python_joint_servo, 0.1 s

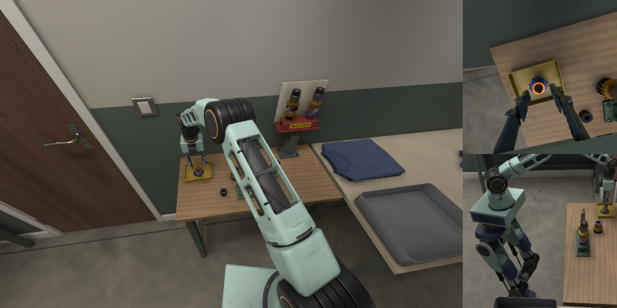R joints -31 62 8 63 -9 55 26, 553 365 74, 0 -1 -100, 23 -97 1, 51. Torso joints 413. Base. Camera 0 143 750, 69 6 -72, 9 -100 0
arm.servo_j([-0.535, 1.082, 0.145, 1.108, -0.159, 0.968, 0.459])
arm.gripper.move(0.051)
torso.move(0.413)
base.move(0.000, 0.000, 0.000)

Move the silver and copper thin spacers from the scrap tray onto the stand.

arm.servo_j([-0.538, 1.091, 0.145, 1.111, -0.159, 0.947, 0.462])
